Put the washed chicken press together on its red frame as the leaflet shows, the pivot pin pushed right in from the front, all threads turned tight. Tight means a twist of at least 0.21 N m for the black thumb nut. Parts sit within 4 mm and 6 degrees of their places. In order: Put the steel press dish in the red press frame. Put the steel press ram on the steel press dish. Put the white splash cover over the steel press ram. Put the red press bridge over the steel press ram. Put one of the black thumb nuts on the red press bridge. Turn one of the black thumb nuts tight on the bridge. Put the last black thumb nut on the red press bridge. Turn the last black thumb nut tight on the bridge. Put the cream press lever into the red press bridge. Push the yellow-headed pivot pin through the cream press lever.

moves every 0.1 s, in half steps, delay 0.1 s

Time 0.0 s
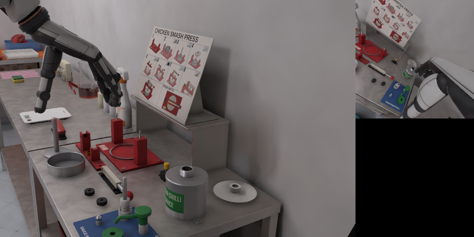C519 R443565459500600499587500549136t521485675i530648677m506649678r482650673l460647646e316499462

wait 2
Ri501500500m501500500r500485502l500497502
Ri503500500m502500500r501441491l502469509
Rm503500500r502417458l509424494
Ri502501500r503433425l510416454
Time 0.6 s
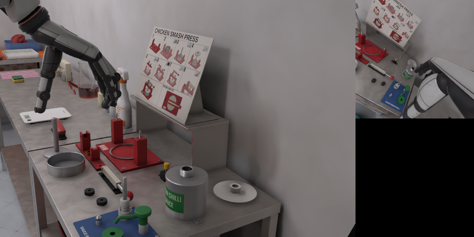C519 R443565459500600499587500549136t521485675i532648677m507649678r483604669l462623654e316499462

Rr502472437l506449436
Rr501496469l501488453
R500500500r501500493l500502480
Rr500500497l501500495
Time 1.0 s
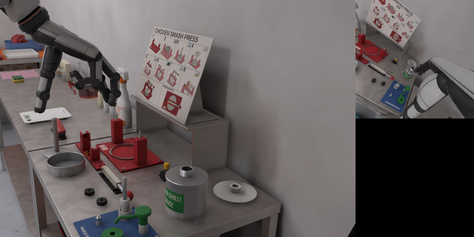C519 R443565459500600499587500549136t521484675i533648677m509649678r485557596l469554590e316499462

Rr500500498l501500497 B502505500
Rl501501498 B508516500
B514529500
B516533500
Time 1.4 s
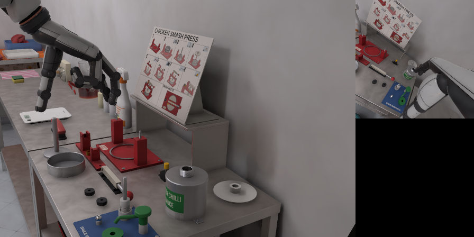C519 R443565463500600500587500549136t521484675i533648677m509649678r486557594l470555585e316499465

B513528500
B507515500
hold
hold
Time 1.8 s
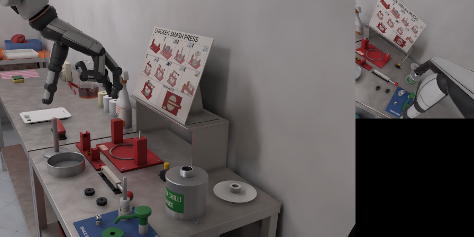C519 R442565476500600499587501550136t521484675i533648677m509649678r486557594l470555585e315499477

hold
hold
hold
R500506500e500506500
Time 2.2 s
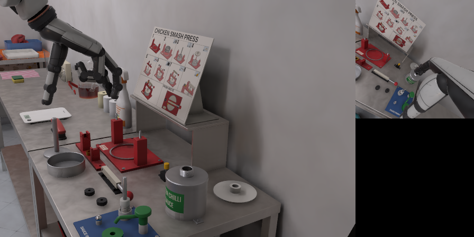C519 R442565475500600499587500549136t521484675i533648677m509649678r486557594l470555585e315499477

R500520500e500520500
R500536500e500534500
R500546500e500540500
R500550500e500542500
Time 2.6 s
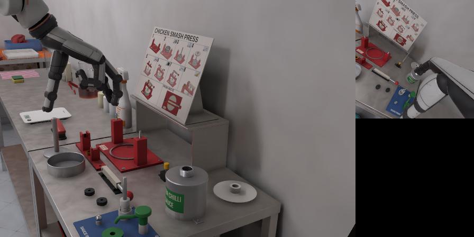C519 R442571475500600499587500549136t521484675i533648677m509649678r486557594l470555585e315503477

R500544500e500542500
R500538500e500542500
R499540498e500542500
R499542498e500542500
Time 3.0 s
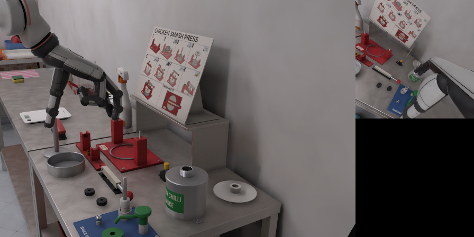C519 R442581475500600499587500550136t521484675i533648677m509649678r486557594l470555585e315512477

R500532500e500540500
R500516500e500530500
hold
R500498500
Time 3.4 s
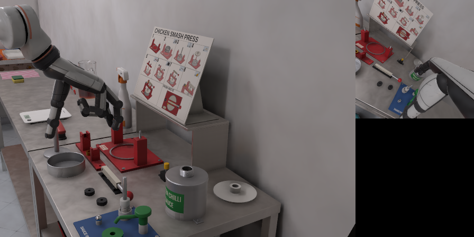C519 R442586475500600499587500550136t521484675i533648677m509649678r486557594l470555585e315520477

hold
hold
R491512516500494500500
R482524537500486500500
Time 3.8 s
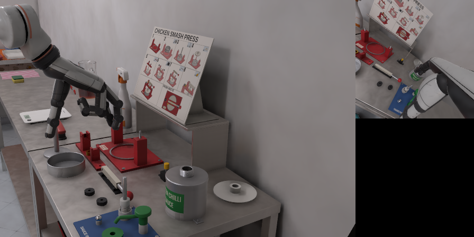C519 R442586475500600499587500550136t521484675i533648677m509649678r486557594l470555585e315520477

R471536557500478500500
R463542570500472500500
R462548577500468500500
R459552583503466501500
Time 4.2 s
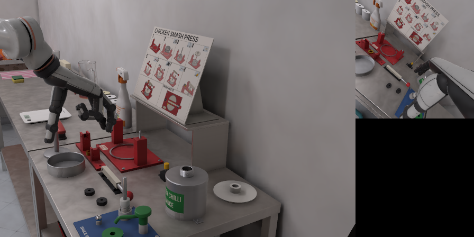C519 R435595488500600498576501565136t521484675i533648677m509649678r486557594l470555585e311521475

R459552583503466501500
R459550583503466501500
R458552583503466501500
R459552581504468500500
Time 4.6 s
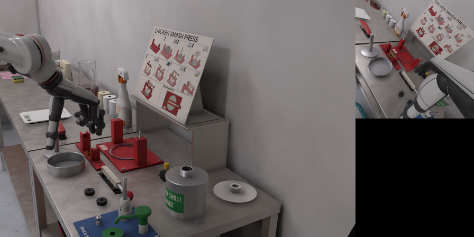C519 R426606507500600498557502582136t521484675i533648677m509649678r486557594l470555585e311521471

R459552581504468500500
R457556581503466501500
R458556579502466499500
R456558580504466500500
